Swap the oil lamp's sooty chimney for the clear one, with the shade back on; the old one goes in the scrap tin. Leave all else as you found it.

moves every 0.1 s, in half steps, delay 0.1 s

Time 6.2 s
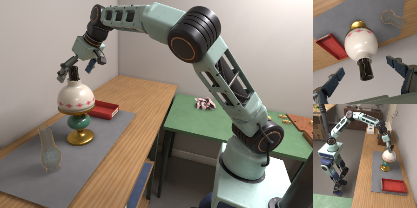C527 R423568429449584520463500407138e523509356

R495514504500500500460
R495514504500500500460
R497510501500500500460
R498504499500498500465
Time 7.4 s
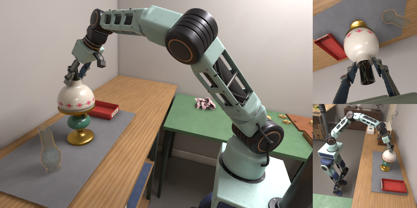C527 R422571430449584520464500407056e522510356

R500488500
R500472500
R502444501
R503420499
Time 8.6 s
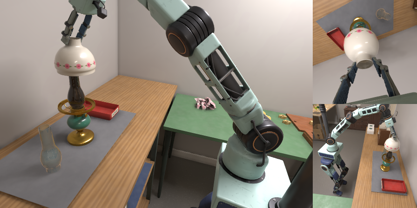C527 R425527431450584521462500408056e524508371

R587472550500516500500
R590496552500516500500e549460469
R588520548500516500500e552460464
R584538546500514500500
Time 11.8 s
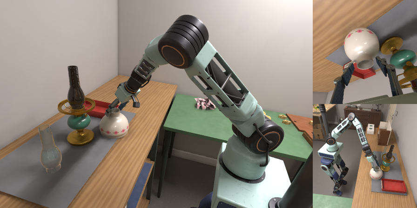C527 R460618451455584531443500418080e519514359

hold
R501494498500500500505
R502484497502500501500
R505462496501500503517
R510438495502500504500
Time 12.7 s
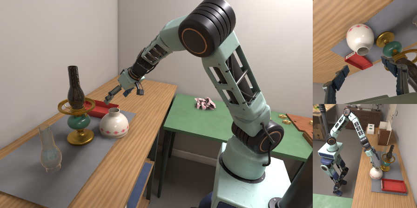C527 R463593448451580533444500417122e532503351

R474412466505492508508
R456422453505488508500
R444428445504486509504
R441436443505486510500
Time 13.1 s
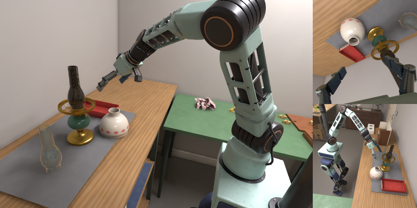C527 R454575438444576532451500413134e540499345

R440440445505486510503
R436440443504484509500
R427460454504486509500
R420500478503490507500
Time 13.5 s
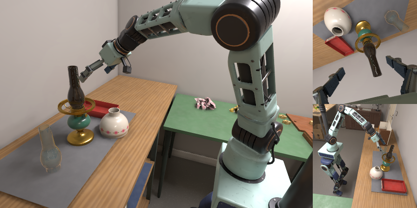C527 R440564427435571528460500408137e541499342

R425528497502494504500
R440540511
R462536512
R475528511
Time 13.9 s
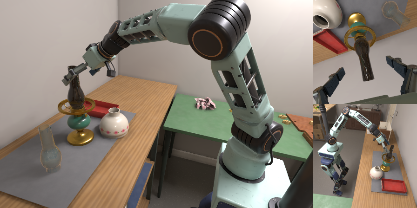C527 R426571428434570527463500407137e531505345

R484518507
hold
hold
hold
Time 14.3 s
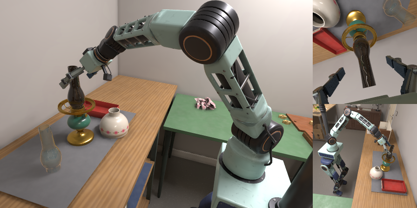C527 R425573429434570527463500407137e529506346

hold
R496504502499500502460
R495506504499500502460
R492508505500500500460
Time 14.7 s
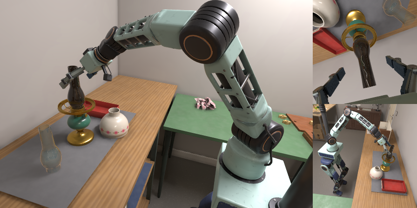C527 R424574429433569527463499407129e528507346

R492508502500498500460
R495504501500498500460
R501500503500500500460
R502498501500500500469
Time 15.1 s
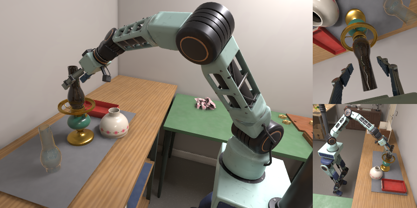C527 R423575430433570526463500407080e527507347

R501500498500500500460
R500500500500500500460
R500500500500500500460
R500500500500500500490
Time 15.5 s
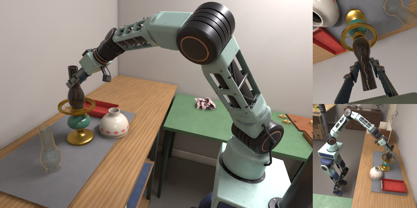C527 R423575429433570526463500407041e527507347

R500498500500500500490
R500488500500500500490
R500476500
R502456501
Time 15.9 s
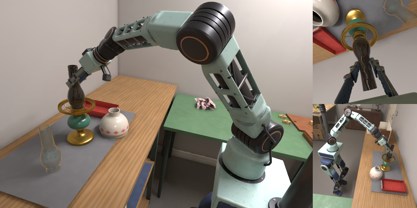C527 R423572430433570526463500407041e528507347

R503440499
R501428498
R500428500
R500444500
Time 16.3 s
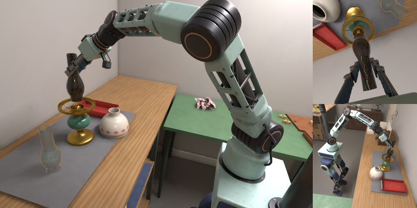C527 R423558429433570526463500407041e530505347

R502466501
R502484501502502501500
hold
R498500499
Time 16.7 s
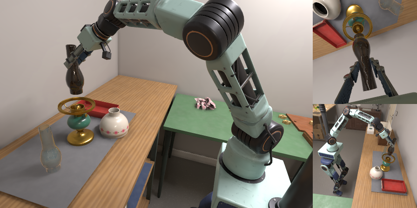C527 R423553429433569527463500407041e530505347

hold
B499500499
B499500491
B500500476
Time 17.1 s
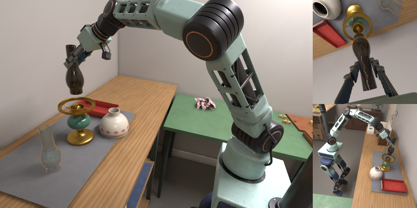C527 R424553431433569528462500408041e530505347

B500500460
B500500447
B500500438
B500500434
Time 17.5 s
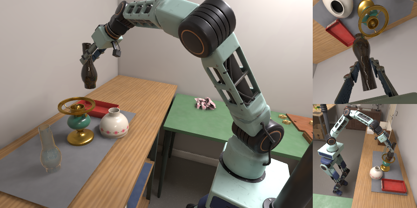C527 R436553456438569537448500414041e529505357

B500500434
B500500440
B500500448
B500500462
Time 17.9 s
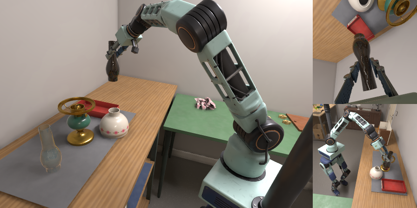C527 R456554483446569548434500425041e529505369

B500500479
hold
hold
hold
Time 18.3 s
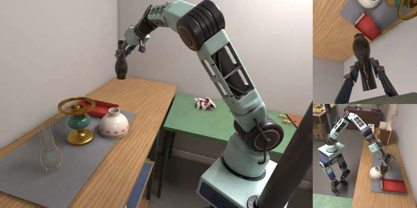C527 R461554488448569550431500428041e529505371

hold
hold
R496504500494506506500
R490510501487512513500
R482518503478522522500
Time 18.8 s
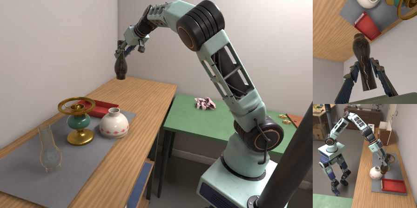C527 R461554488448569550429497429041e529505371

R476526504467530531500
R472530504459536536500
R471532506454540538500
R469534505452540537500
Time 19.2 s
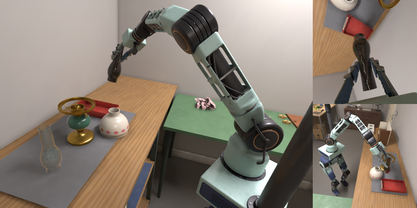C527 R455560489442568545419462455041e525509376

R469534505453538535500
R471532506452538534500
R471532506450538533500
R469532505450538533500
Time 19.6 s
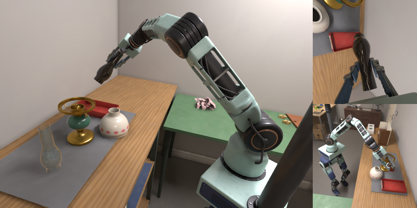C527 R448568491437568538427432499041e522514382

R469532505449538530500
R472534504446538528500
R472534504446538528500
R471538506444538527500
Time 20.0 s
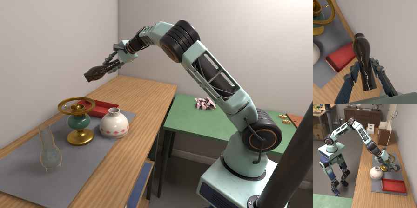C527 R442576492432566531450427547041e519519389

R472544504443538524500
R472554504444536523500e479544527
R475566503443538521500e476550528
R475580503444538520500e476556525
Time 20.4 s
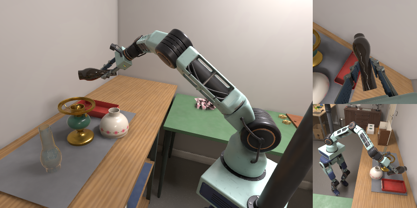C527 R435587493428565523482449584041e515528396

R481592505446538519500e477558523
R485604502454532514500e477562519
R492604502462528510500e477564514
R496598500470522507500
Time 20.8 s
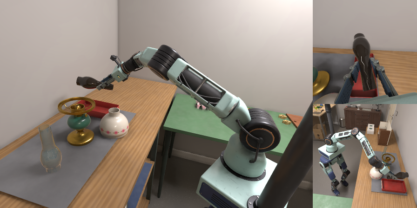C527 R431608494426564519511484598041e510542400

R498586499480518506500
R500560500486512503500
R500534500492506502500
R503516499
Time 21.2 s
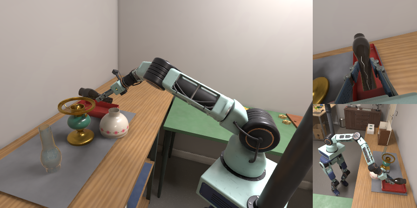C527 R431624494425564518523499597041e509549403

hold
hold
hold
hold
hold
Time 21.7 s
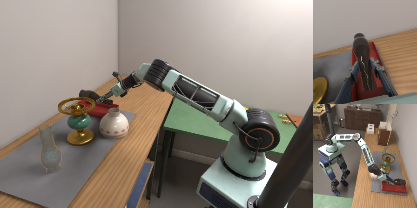C527 R431625494425564518524500597041e509549403

hold
R498496499
hold
R500498500
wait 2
R503512499499502502500
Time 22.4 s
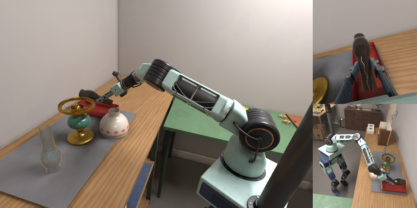C527 R431625494425564518524500597041e509549403

R504528500
R506546501
R508554502
R503548502
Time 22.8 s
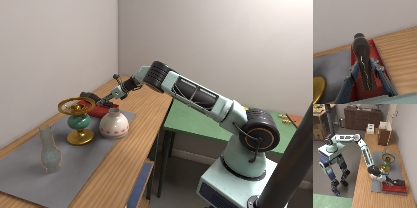C527 R432633494425564518524500597041e508553404

R500538500
R500528500
R500520500
R500510500
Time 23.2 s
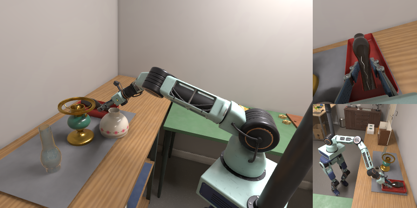C527 R432641494425564519524500597041e508557405

hold
hold
hold
R503500499501500498515
hold
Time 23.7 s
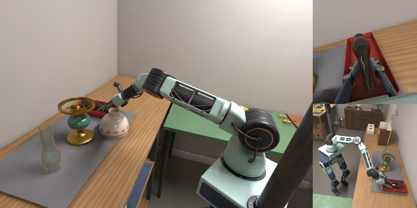C527 R432641494425564519524500597041e508557405

R500502500
hold
R500498500
R503486499
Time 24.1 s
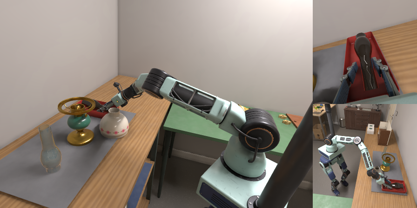C527 R433641494426564519524500597056e508558405

R505470499
R508444498
R512424496
R516406493503498499500
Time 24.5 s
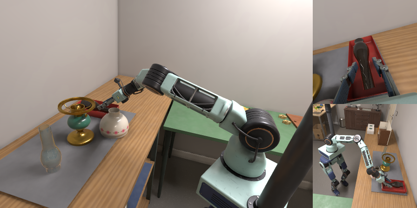C527 R434630493425564519524500597056e508550402

R517402487507494497503
R512404472516484493500
R509406459528472489504
R503416445539462486500
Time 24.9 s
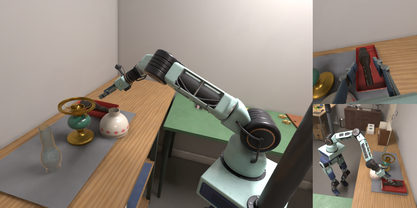C527 R437609488426565518512486598062e510536394

R499430439547454484504
R496440432551450482500
R495444427553446483504
R496450425551446484500
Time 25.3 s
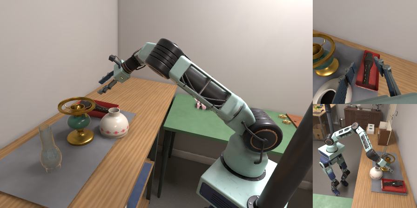C527 R437594473428568516474453584070e511528379

R495456422550446483506
R495462415551444482500
R494468413551442482508
R495474408550442483500
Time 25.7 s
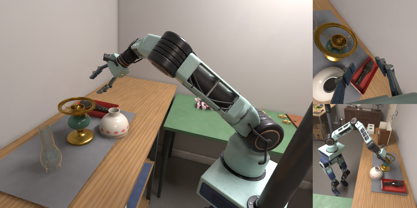C527 R436586458431571514443435550078e513523368

R495482404549442485512
R494488398547442484500
R493494395545442483514
R494500394544442485500
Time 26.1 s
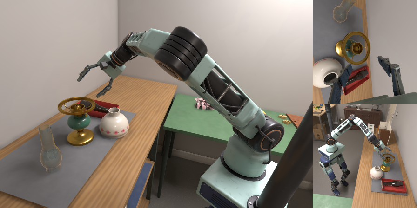C527 R435582434435576510424436488099e518519348

R493500391544438485513
R495498392544438485500
R496500395543440486514
R494500394540438487500
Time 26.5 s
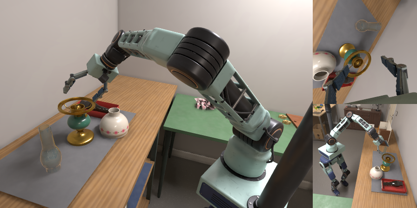C527 R433582410440580508436458435118e525518333

R495498392540438487514e530506443
R494500394539438489500
R489508398537440489510
R475530413531446491500
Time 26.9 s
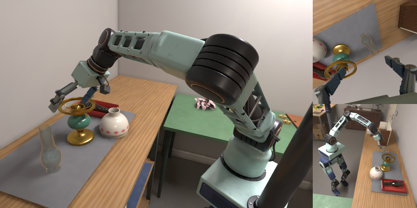C527 R432582387445583505473487405137e532519321

R461554432524458491500
R450574463512476496500
R445582486505490499500e455550505
R453572500e458548507
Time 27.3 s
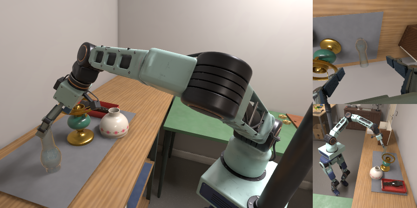C527 R422597378448585504493501400138e526528320

R464558502499500502500e466538510
R475540503
R482528503
R490516501
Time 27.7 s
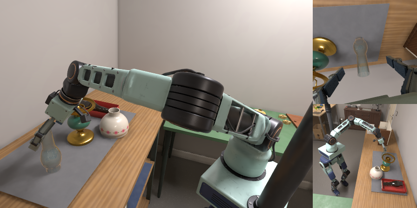C527 R416606378447585504494500400138e521533321

hold
hold
hold
R502500508500500500486
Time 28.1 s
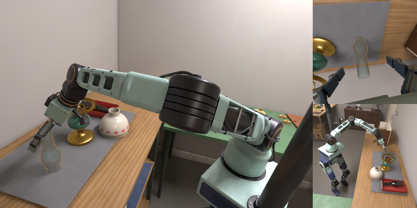C527 R415607378447585504493500400138e520535322

R503500514500500500460
R500506512500500500460
R494512506500500500460
R495510501500500500465
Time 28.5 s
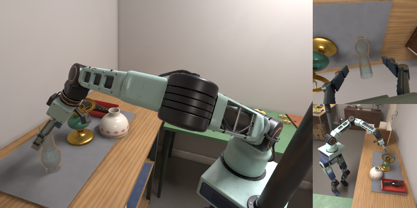C527 R415608380447585504494500400109e520534323

R497504501
hold
R500500500500500500460
R500500500500500500460
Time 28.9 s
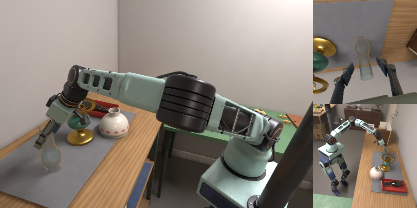C527 R415609381447585504494500400080e519535323

R500500500500500500460
R500500500500500500460
R500500500500500500460
R500500500500500500460
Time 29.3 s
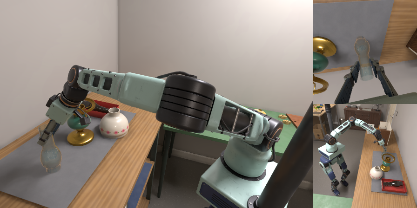C527 R415609381447585504494500400039e519535323

hold
hold
R500498500
R500486500
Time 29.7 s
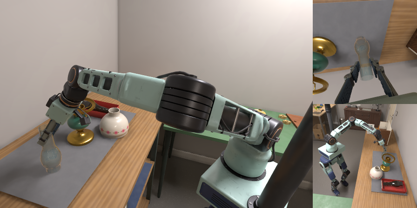C527 R415609381447585504494500400039e519535323

R500470500
R502444501
R502420501
R502404501
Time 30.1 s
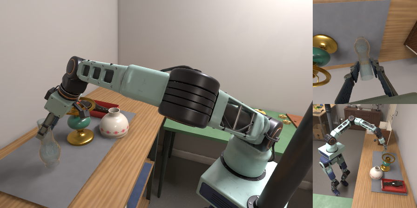C527 R415598381447585504494500400039e521531324

R502396501
R502392501
R502390501
R502390504e504476524
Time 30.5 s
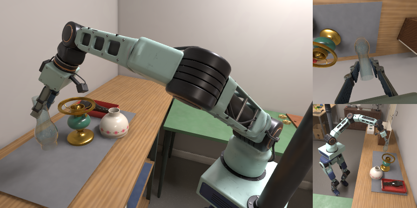C527 R415577381447585503494500400039e523525327

R502394508500502500500e501478529
R503400525500506500500e500476539
R509408547499508502500
R512430573499512502500
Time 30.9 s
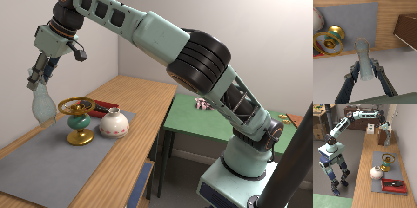C527 R416552386448585506490500401039e523518337

R515456591499514502500
R514478604502518501500
R517494608500518500500
R516502605500518500500
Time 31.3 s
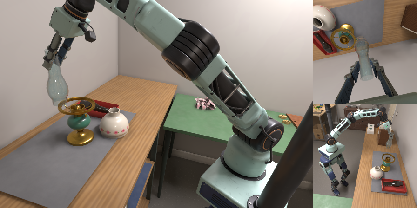C527 R419546405449585511479500402039e521516346

R515508603502518501500
R512528584502516501500
R508548561501512503500
R504548533
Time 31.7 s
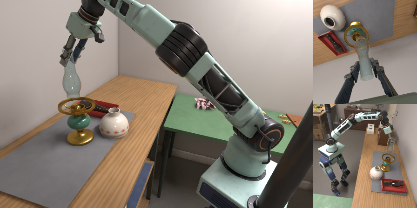C527 R422552427450585518466499406039e517519355

R504534509501502498500
R503516499
hold
hold
